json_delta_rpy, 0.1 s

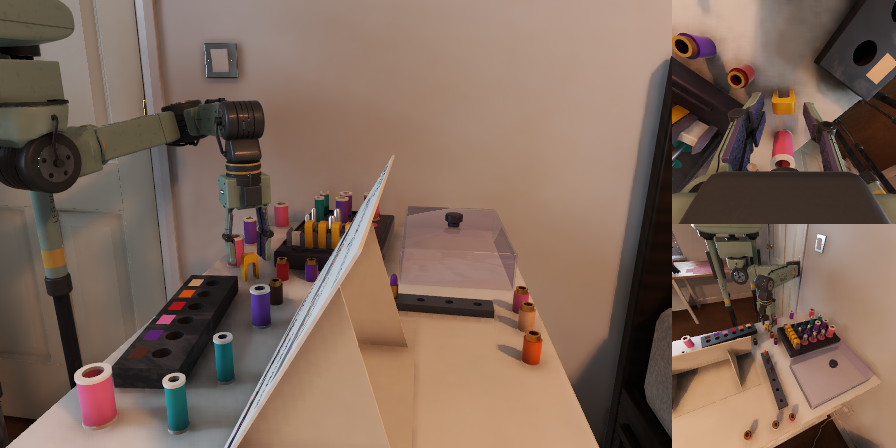R 593 68 55, -1 0 -100, -77 -64 0, 50. Base. Camera 925 -797 377, -18 94 -28, 98 18 -1

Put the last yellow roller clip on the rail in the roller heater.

{"arm": {"position": {"x": 0.1, "y": 0.2, "z": -1.9}, "grip": 0.18}}
